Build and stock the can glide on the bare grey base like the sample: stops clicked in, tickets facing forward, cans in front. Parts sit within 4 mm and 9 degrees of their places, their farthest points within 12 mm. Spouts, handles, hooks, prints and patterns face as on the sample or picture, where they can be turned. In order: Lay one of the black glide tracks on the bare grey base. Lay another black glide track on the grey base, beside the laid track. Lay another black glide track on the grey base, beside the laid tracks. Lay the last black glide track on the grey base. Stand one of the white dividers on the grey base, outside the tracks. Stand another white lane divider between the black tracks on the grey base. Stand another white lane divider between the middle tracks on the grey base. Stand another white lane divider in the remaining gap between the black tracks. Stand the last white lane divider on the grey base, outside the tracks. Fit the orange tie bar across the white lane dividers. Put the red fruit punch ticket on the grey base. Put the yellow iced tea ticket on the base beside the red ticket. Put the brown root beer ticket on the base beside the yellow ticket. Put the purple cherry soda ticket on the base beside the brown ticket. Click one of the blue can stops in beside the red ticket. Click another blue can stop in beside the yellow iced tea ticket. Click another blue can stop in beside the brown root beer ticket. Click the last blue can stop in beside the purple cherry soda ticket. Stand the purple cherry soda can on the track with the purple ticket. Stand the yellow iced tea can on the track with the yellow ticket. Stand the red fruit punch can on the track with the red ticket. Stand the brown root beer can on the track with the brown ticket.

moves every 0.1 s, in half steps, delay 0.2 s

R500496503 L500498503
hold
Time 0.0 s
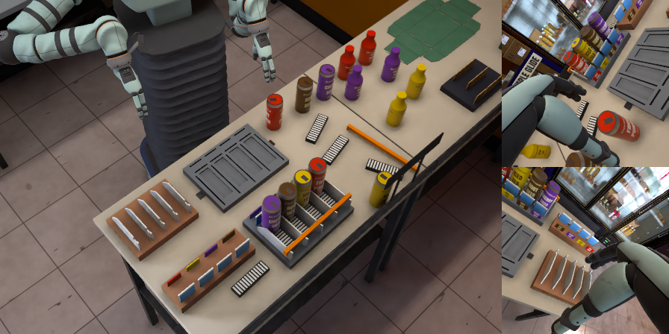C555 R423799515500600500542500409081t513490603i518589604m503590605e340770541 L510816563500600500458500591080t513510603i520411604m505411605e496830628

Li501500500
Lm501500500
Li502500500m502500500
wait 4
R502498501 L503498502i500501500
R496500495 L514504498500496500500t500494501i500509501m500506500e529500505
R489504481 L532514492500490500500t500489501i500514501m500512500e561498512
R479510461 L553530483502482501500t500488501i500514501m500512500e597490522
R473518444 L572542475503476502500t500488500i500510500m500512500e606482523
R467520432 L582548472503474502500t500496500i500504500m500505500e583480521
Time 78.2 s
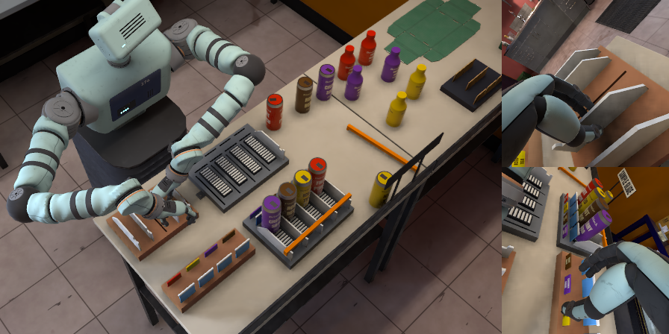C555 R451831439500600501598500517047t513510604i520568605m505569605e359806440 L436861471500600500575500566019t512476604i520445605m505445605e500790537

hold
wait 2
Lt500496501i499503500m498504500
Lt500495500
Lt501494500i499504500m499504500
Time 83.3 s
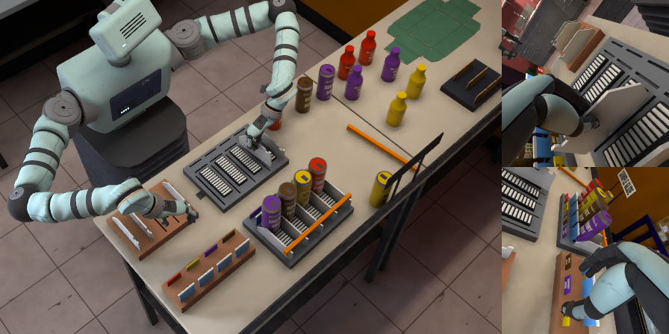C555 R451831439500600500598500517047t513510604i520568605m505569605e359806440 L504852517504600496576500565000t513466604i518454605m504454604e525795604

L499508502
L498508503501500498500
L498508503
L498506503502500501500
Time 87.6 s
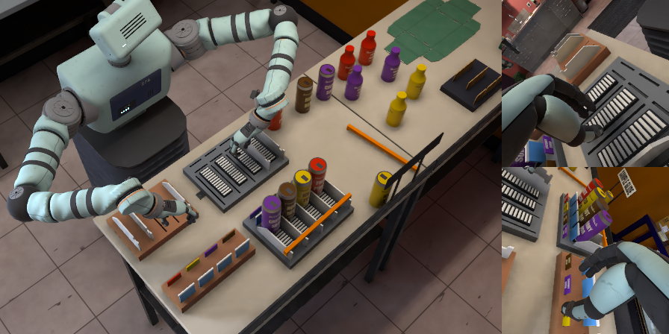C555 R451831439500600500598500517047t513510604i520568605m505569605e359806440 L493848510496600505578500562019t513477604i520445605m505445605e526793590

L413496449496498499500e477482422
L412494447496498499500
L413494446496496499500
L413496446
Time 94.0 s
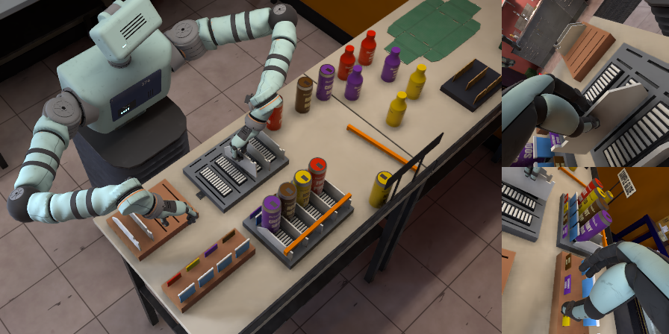C555 R451831439500600501598500517047t513510604i520568605m505569605e359806440 L493852507504600495576500565000t514466604i519454605m504455603e526793593

hold
L499498502502502501500
L499504502504508501500
L499508502507510500500
L499508502507506500500
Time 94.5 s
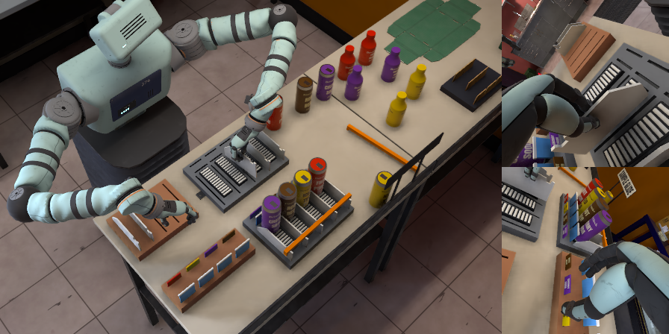C555 R451831439500600501598500517047t513510604i520568605m505569605e359806440 L493852507504600496576500565000t514466604i519454605m504455603e526793592

L499506502503502500500
L499506502
L498508503
L496506505503500502500
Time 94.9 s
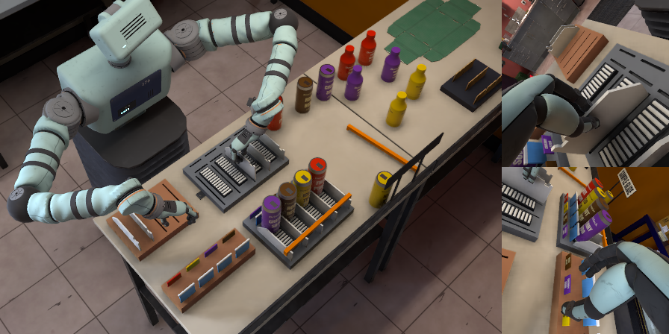C555 R451831439500600501598500517047t513510604i520568605m505569605e359806440 L493854507503600500579497561000t514466604i519454605m504455603e526794590

L496506505505500506500
L496508505510500510500
L496508505513500510500
L496508505511500509500
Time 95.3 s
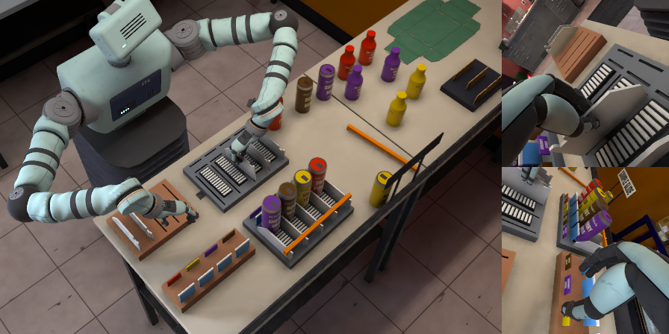C555 R451831439500600500598500517047t513510604i520568605m505569605e359806440 L492856508501600502579498561000t514466604i519454605m504455603e526795589

L494510505
L496512505503500502500
L496512505
L498512503
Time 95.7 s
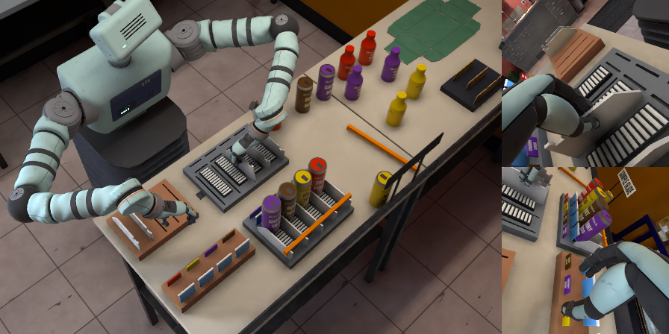C555 R451831439500600501598500517047t513510604i520568605m505569605e359806440 L492858508495600509579498561000t513466604i519454605m504455603e527797587

L500514503
L499514504500500500500
L498512503498500499500
L498512503
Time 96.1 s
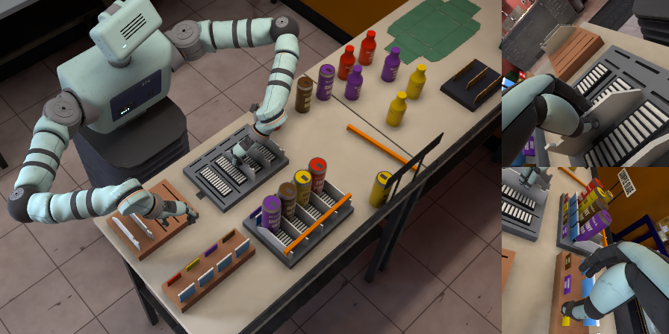C555 R451831439500600501598500517047t513510604i520568605m505569605e359806440 L492860507495599509579498561000t513466604i518454605m504455603e527798586

L496508505498500499500
hold
hold
Lt501489496i499505498m500504498
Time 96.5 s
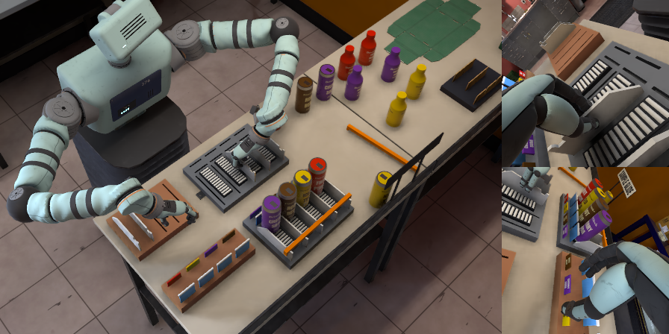C555 R451831439500600500598500517047t513510604i520568605m505569605e359806440 L493861507496600508579498561000t513466604i518455605m504455603e527799586

Lt500497499i500501499m500501499
Lt500501500i500499500m500499500
Lt500501500i500498500m500499500
Lt500502500m500498501
Lt500502499i500497500m500497500
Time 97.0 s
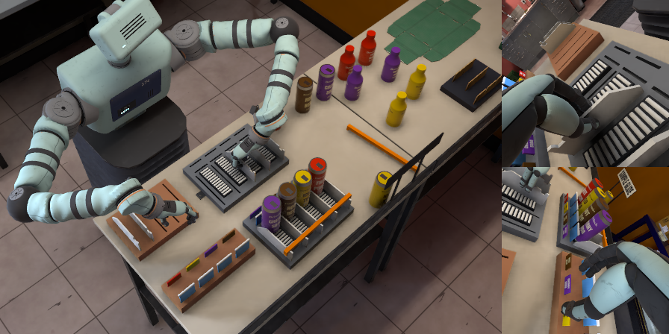C555 R451831439500600501598500517047t513510604i520568605m505569605e359807440 L493861507496600508579498561000t512467604i518454604m503455602e527799586

Lt500506500i500495501m500494501
Li501495501m501494502
hold
Lm502499501
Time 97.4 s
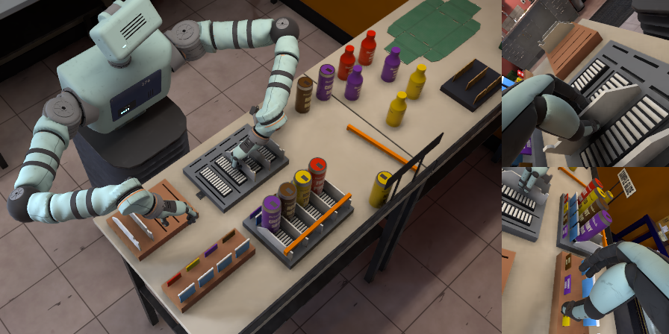C555 R451831439500600501598500517047t513510604i520568605m505569605e359806440 L492862507496600508579498561007t512470604i518451605m503451603e527800586

Li501499500
Lm501500500
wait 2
L499484502
L499466502
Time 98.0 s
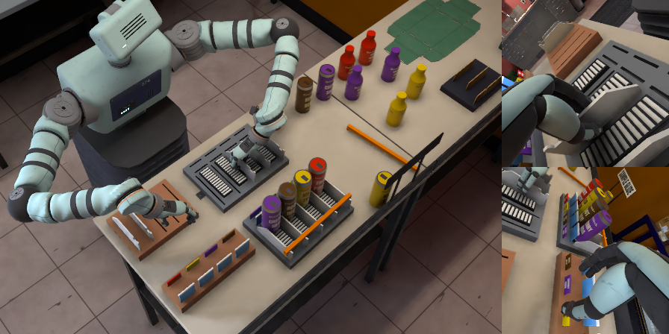C555 R451831439500600501598500517047t513510604i520568605m505569605e359806440 L492862507496600508579498561014t512474605i520447605m505447605e527800586

L499442502495500496500e495474509
L498428503491500495500e495464516
L498438503489500494500
L498458503491500495500
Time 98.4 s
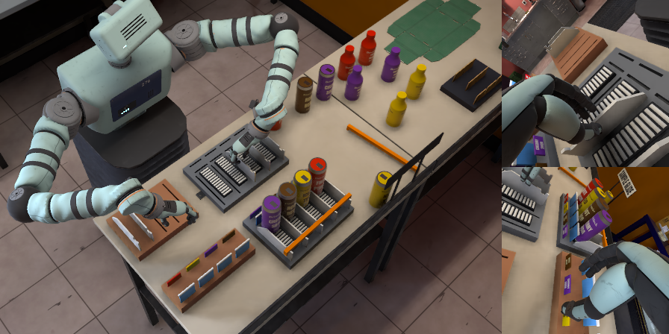C555 R451831439500600501598500517047t513510604i520568605m505569605e359807440 L493853507498600505579499561014t512474605i520447605m505447605e526796587

L498480503
hold
hold
hold
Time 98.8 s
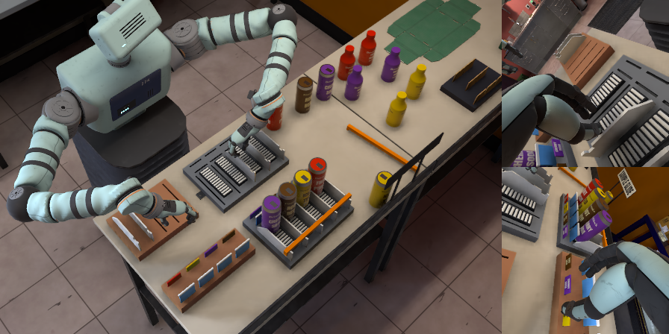C555 R451831439500600501598500517047t513510604i520568605m505569605e359806440 L492846508500600500579500561014t512474605i520447605m505447605e525792591

B500500499
B498503493
B494509482
L499496504 B490515469
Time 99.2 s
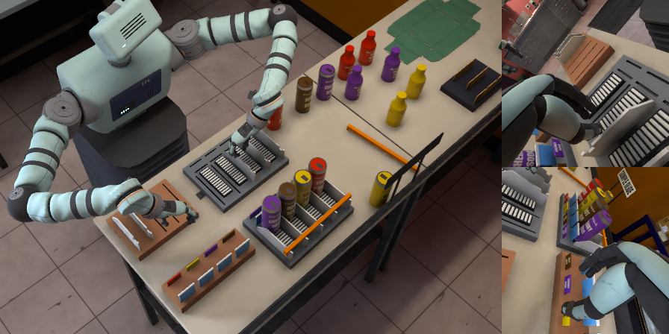C555 R451831439500600501599500517047t513510604i520568605m505569605e358806440 L492846507500600500579500561014t512474605i520447605m505447605e525792591

B486520458
B483526447
B481530438
B480533432
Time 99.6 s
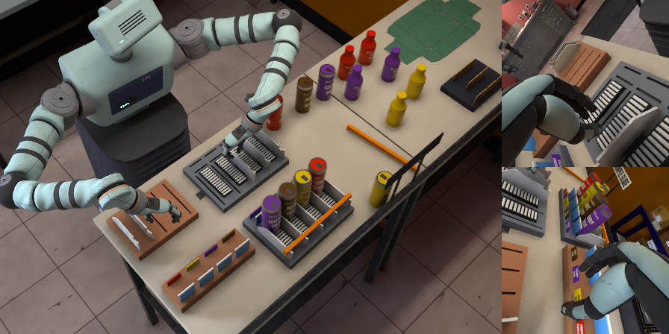C555 R439831442500600501600500507047t513510604i520568605m505569605e349806451 L487846505500600501585500552014t512474605i520447605m505447605e528792586

B479535428
B478536426
B478536427
B479535430
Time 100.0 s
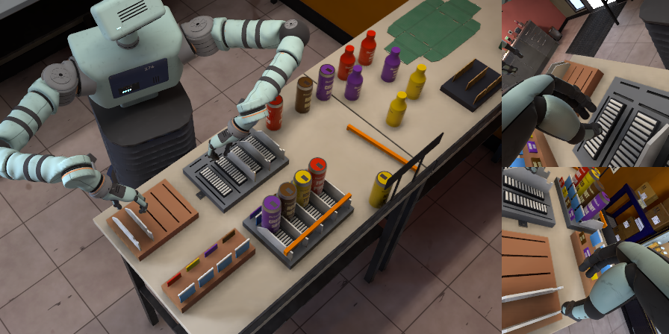C555 R416831452500600501599500485047t513510604i520568605m505569605e331806478 L477846504500600501595500533014t512474605i520447605m505447605e534792574

B480532434
B482528442
B485523452
B488518462
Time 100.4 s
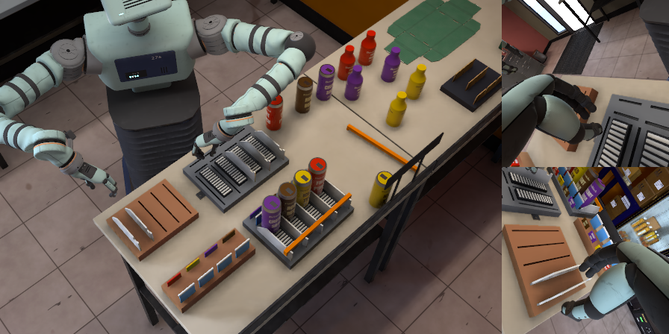C555 R396831467500600500594500465047t513510604i520568605m505569605e318806511 L466846504500600500599500512014t512474605i520447605m505447605e537792560

B492513474
B496506487
hold
hold
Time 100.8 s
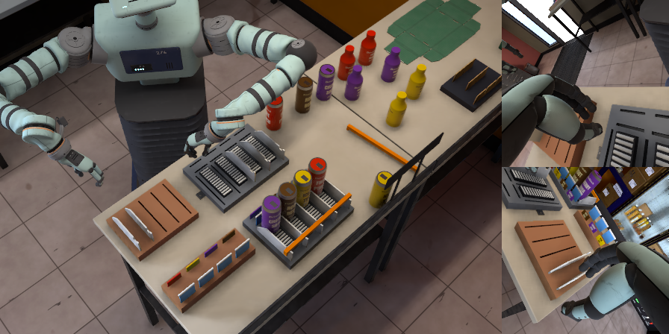C555 R388831475500600500589500455047t513510604i520568605m505569605e314806530 L462846505500600500600500502014t512474605i520447605m505447605e537792552

hold
hold
hold
hold
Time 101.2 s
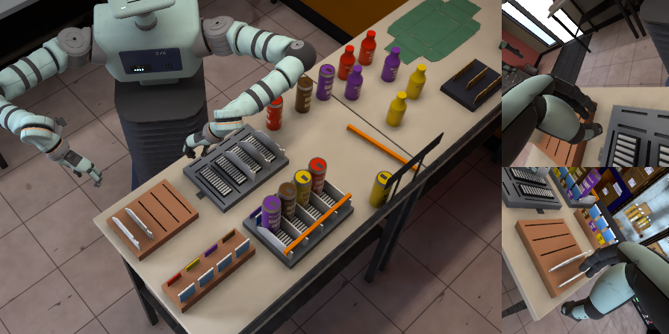C555 R387831475500600501589500455047t513510604i520568605m505569605e314806531 L461846505500600501600500501014t512474605i520447605m505447605e537792552

hold
hold
L489498491500496500500t500502500i500498500m500497500
L475496476500490500500
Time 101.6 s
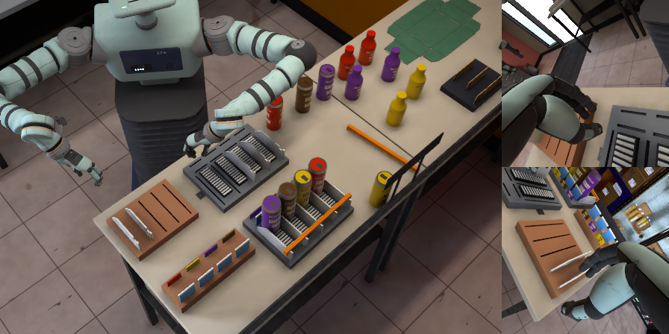C555 R387831475500600500589500455047t513510604i520568605m505569605e314806531 L461846505500600500600500502014t512474605i520447605m505447605e537792552

L459496456500484500500
L442498438500478500500
L432498428497474500500
L429496425497474500500e427490447
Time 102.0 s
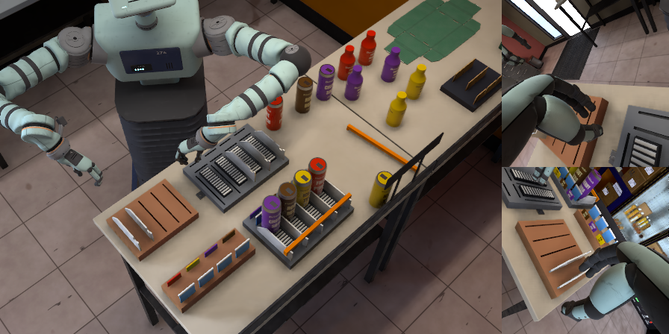C555 R388831475500600500589500455047t513510604i520568605m505569605e314806531 L454846497500600501599500511019t512476605i520445605m505445605e533791547

L430498426497474500500
L429496428497472500500
L429496425497472500500
L430498424497472500500
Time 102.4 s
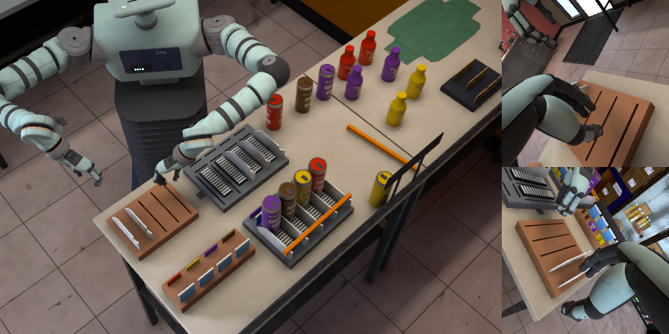C555 R387831475500600500589500455047t513510604i520568605m505569605e314806531 L439846481500600501595499530019t512476605i520445605m505444605e517790535

L429498425497472500500
L430498426497472500500
L434502429497474500500
L439510435497476500500
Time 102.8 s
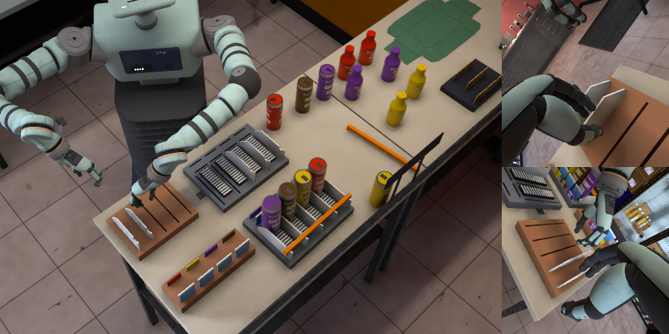C555 R387831475500600500589500455047t513510604i520568605m505569605e314806531 L425846466500600502588499547019t512476605i520445605m505444605e497791526

L454524452497478500500
L472536471496482502500
L490540487e467530497
L501540498497496500500
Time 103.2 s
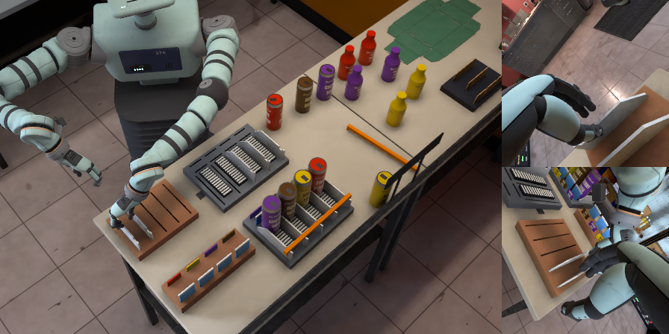C555 R387831475500600500589500455047t513510604i520568605m505569605e314806531 L411851451500600502577499563019t512476605i520445605m505444605e475799523

L503534502
L502526504
L501514506
hold
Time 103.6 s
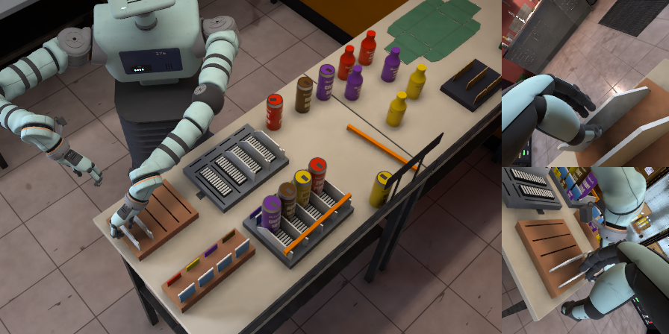C555 R387831475500600500589500455047t513510604i520568605m505569605e314806531 L410859449500600500575500566019t512476605i520445605m505444605e471804522

hold
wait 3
L505496506
hold
hold
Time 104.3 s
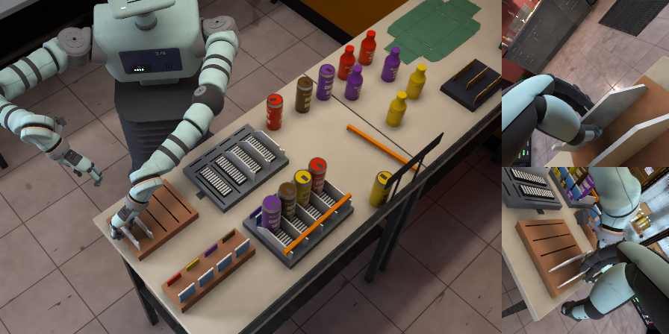C555 R387831475500600500589500455047t513510604i520568605m505569605e314806531 L410861449500600500575500566019t512476605i520445605m505444605e471805522

hold
Lt501493500i499503500m498504500
hold
Lt501492499i499503500m498505500
Lt501491498i499504499m499505499
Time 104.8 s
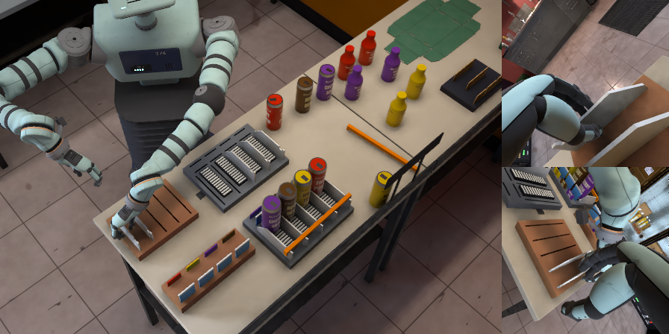C555 R387831475500600500589500455047t513510604i520568605m505569605e314806531 L410861449500600500575500566019t512476605i520445605m505445605e472805522

Lt501492499i499504500m500505499
Li499504499m500506498
Lt501493498i500505499m501505498
L502496504t501490496i500506498m501506498
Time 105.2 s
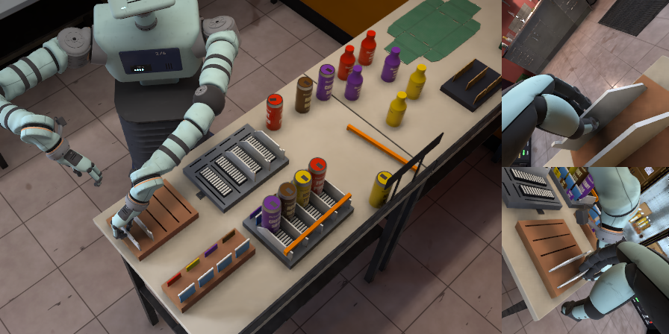C555 R387831475500600500589500455047t513510604i520568605m505569605e314806531 L410861449500600500575500566003t514466604i518450605m503451604e472805522

Li500505499
Lt500489496m500506498
Lt500487495i499505499m500507497
Lt500486494i499506498m500507496
L502494504t500485493i498507497m500507496
L502480504
L504462505
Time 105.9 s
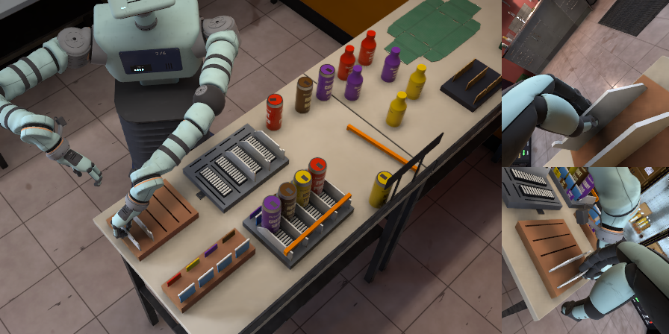C555 R387831475500600500589500455047t513510604i520568605m505569605e314806531 L410861449500600500575500566000t513465604i518453605m504453604e472805522

L507436508
L515414514498500499500
L536416528t499496498i501507497e544436511
L558430542t500494498m500506498
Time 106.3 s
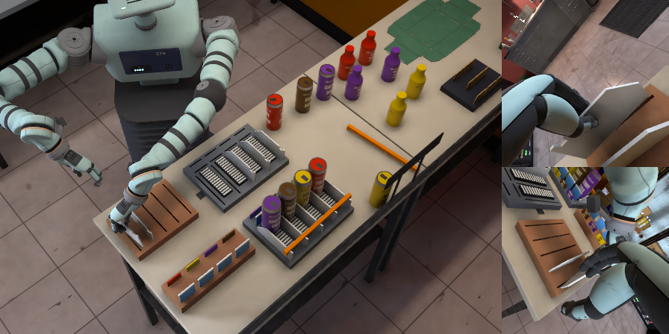C555 R387831475500600500589500455047t513510604i520568605m505569605e314806531 L411851450500600500575500566000t513464603i516452605m503453604e473800523

L575452553498500499500t500492498m500505498
L585472557t500490497
L588486560501500498500t500489496i500506498
L586496561t500486495i500507498e585470540
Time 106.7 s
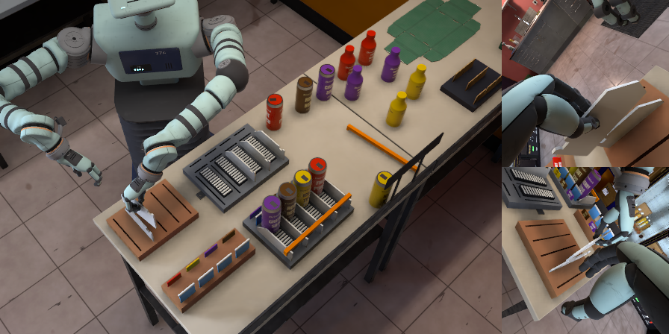C555 R387831475500600500589500455047t513510604i520568605m505569605e314806531 L424838459501600498575501566000t513466604i517454604m503455604e489785527

L586502561501502498500
L586506561500502497500
L586508561
L588510560
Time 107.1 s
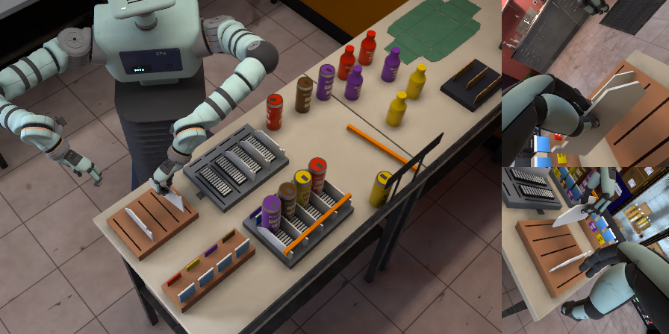C555 R387831475500600500589500455047t513510604i520568605m505569605e314807531 L443838471502600497575501566000t513465604i518453605m503454604e509777537

L588512560501500498500e570502556
L586512561501500496500
L586514561
L583520559
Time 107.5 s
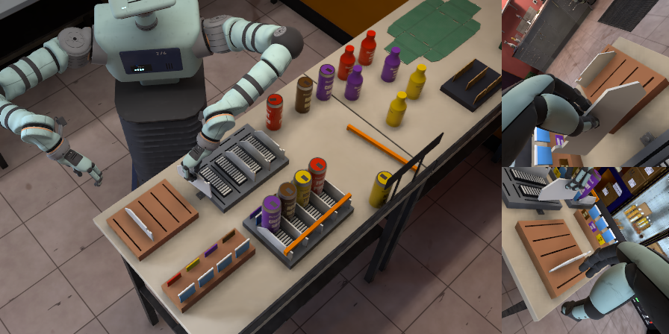C555 R387831475500600500589500455047t513510604i520568605m505569605e314806531 L462840484503600496576500566000t513465604i518453605m503454604e527776549

L571530549501500498500
L555540537500500497500
L533538523
L511530511
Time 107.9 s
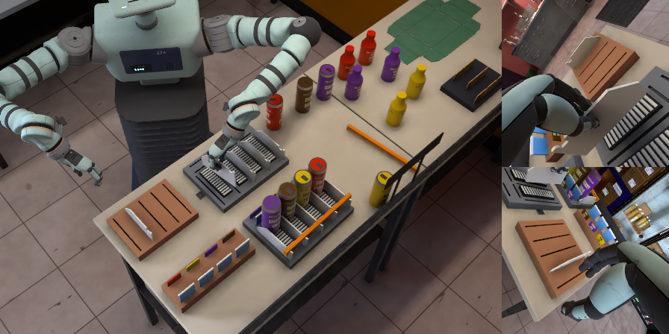C555 R388831475500600500589500455047t513510604i520568605m505569605e314806531 L478846495504600496575500566000t513465604i518453605m503454604e540781564

L501516506
hold
hold
hold
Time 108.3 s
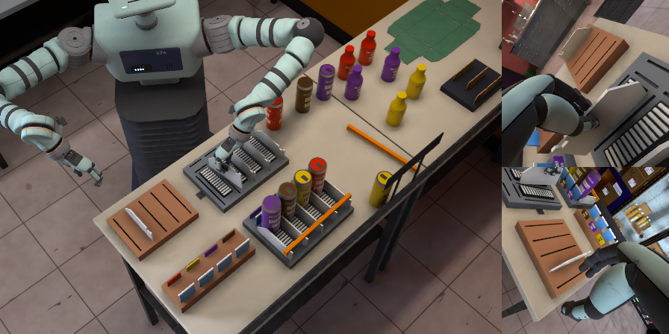C555 R387831475500600500589500455047t513510604i520568605m505569605e314806531 L481852497505600496576499566000t513465604i518453605m503454604e543784566

hold
hold
L497498500
L496498499
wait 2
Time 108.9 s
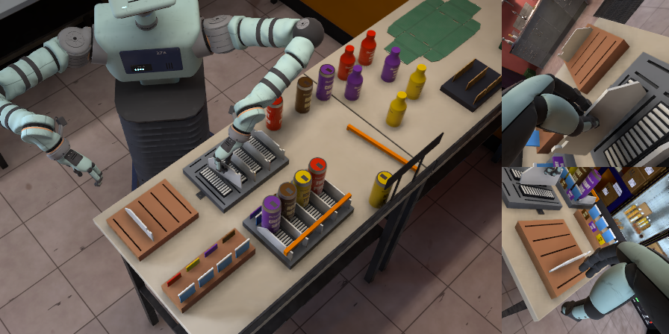C555 R387831475500600500589500455047t513510604i520568605m505569605e314806531 L481852497505600496576499566000t513465604i518453605m503454604e543784566

L500496503
hold
L502502501504508501500
L503506502507516500500
L503508502506516502500
L500508503503508502500
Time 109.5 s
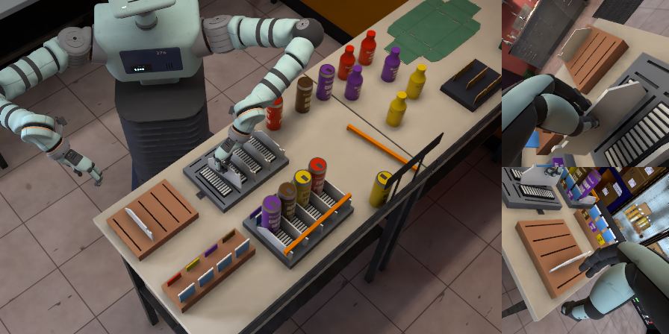C555 R387831475500600500589500455047t513510604i520568605m505569605e314806531 L481852497504600497577498564000t513465604i518453605m503454604e543784565

L499508504
L499506504e495500491
L499506504502500501500e495500491
L496506505505500504500e497506490
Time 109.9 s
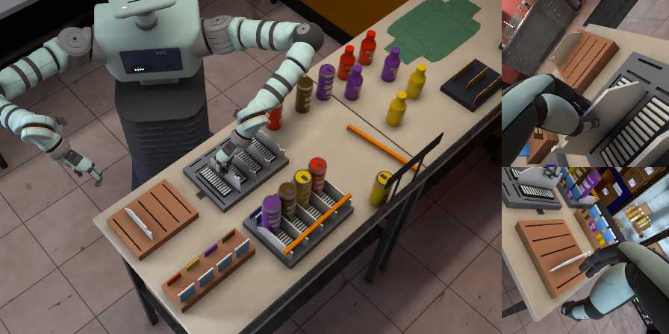C555 R388831475500600500589500455047t513510604i520568605m505569605e314806531 L482854497503600500582497558000t513465604i518453605m503454604e543786564

L496506505508500506500e497506490
L496506505511500509500
L496506505511500511500
L498508506508500509500
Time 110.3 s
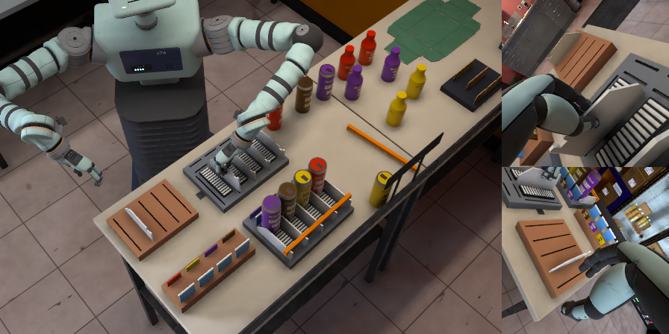C555 R387831475500600500589500455047t513510604i520568605m505569605e314806531 L481856498500600504582497558000t513465604i518453605m503454604e543786563

L498510506
L498510506502500501500
L499510504t499494497
L499512502
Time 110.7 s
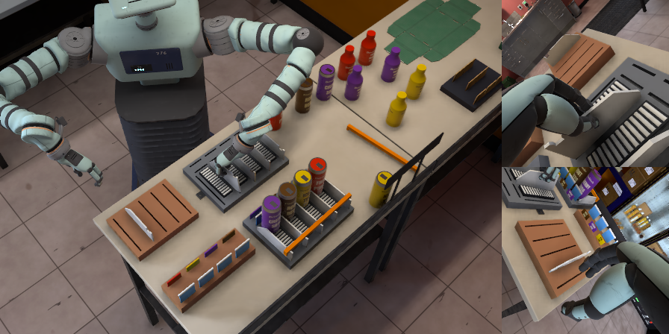C555 R388831475500600500589500455047t513510604i520568605m505569605e314806531 L481858498495599510582499558000t513465604i518453605m503455603e543788562

L499512502
L500512503i500505498
L500510503498500499500
L500506503497500498500
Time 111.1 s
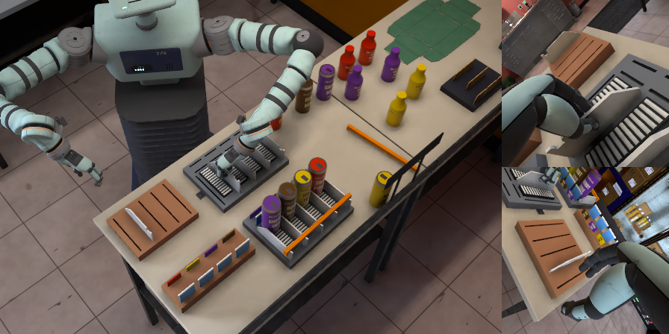C555 R388831475500600500589500455047t513510604i520568605m505569605e314806531 L481860498494599510582499558000t512467604i518455605m503456603e543789561

L499504504
hold
hold
Lt500494498i500503499m500502499
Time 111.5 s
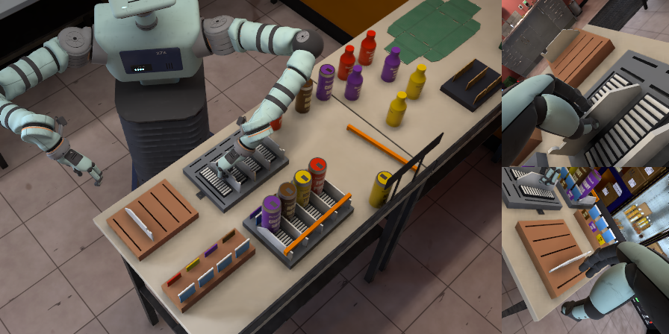C555 R387831475500600500589500455047t513510604i520568605m505569605e314806531 L481861497495600508582499558000t512467604i518455604m503456603e543790561

Lt500498500i500501500m500501500
Lt500501500i500499500m500499500
Lt500501500i500498500m500498500
Lt500502500i500498500m500497500
Lt500502500i500497500m500497500
Lt500503500i500496500m499497501
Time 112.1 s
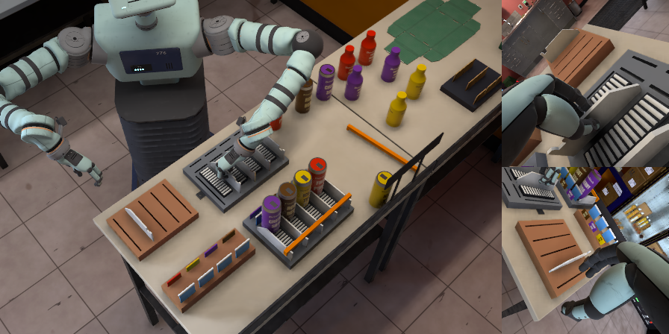C555 R387831475500600500589500455047t513510604i520568605m505569605e314806531 L481862497495600508582499558002t512469604i518454604m503455603e543790561

Lm500499500
Lt500503500m501498501
Li501498501m502497502
Lt500502500i501498501m502496502
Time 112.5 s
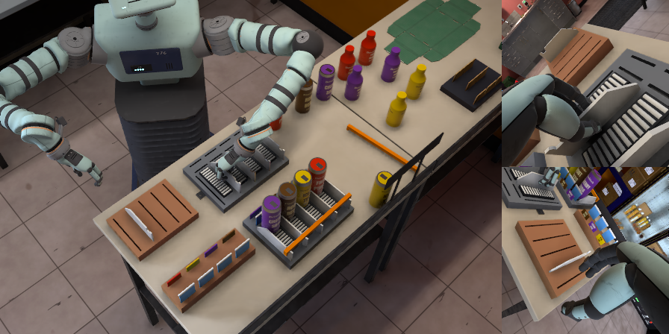C555 R387831475500600500589500455047t513510604i520568605m505569605e314806531 L481862498495600509582499558008t512472604i519450604m502452603e543790561

hold
Lm501498500
hold
hold
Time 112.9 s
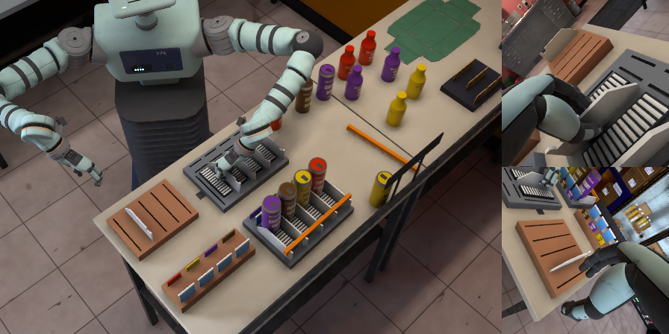C555 R387831475500600500589500455047t513510604i520568605m505569605e314806531 L481862497496600509582499558014t512474604i519448605m505448605e543790561

L499482502t500502500i500497500m500497500
L499464502
L491446498
L480438490
L454448472498498499500
